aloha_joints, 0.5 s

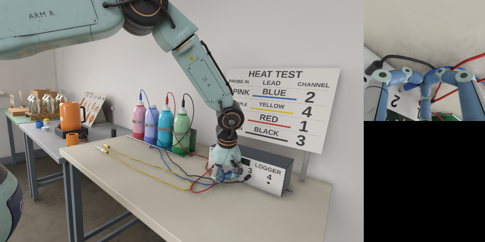R joints 19 57 76 31 32 -165, 614 -154 23, 26 16 -95, -52 85 0, 1, tips 0 -11 131, 7 5 130, -4 5 129. Torso joints 282. Base. Camera 98 -516 345, 63 75 -20, 77 -64 6
[0.324, 0.987, 1.328, 0.544, 0.564, -2.878, 0.01, 0.000, -0.011, 0.131, 0.007, 0.005, 0.130, -0.004, 0.005, 0.129, 0.282, 0.000, 0.000, 0.000]

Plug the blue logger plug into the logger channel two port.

[0.314, 1.006, 1.274, 0.523, 0.589, -2.842, 0.00, 0.000, -0.009, 0.130, 0.005, 0.003, 0.130, -0.004, 0.002, 0.129, 0.282, 0.000, 0.000, 0.000]
